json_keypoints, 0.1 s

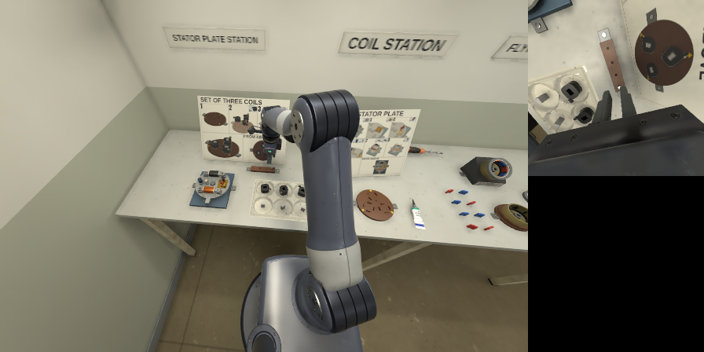R 561 190 941, 1 2 -100, 100 1 1, 18. Base. Head 6 53. Camera 16 161 1531, 60 6 -80, 10 -100 0
{"arm": {"points": [559.8, 187.3, 1060.6, 542.4, 189.9, 940.4, 580.4, 190.4, 940.9]}, "base": [0.0, 0.0, 0.000], "head": [0.098, 0.918]}

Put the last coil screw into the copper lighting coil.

{"arm": {"points": [567.1, 179.6, 1039.7, 547.7, 180.2, 919.8, 585.6, 180.7, 919.7]}, "base": [0.0, -0.2, 0.000], "head": [0.097, 0.918]}
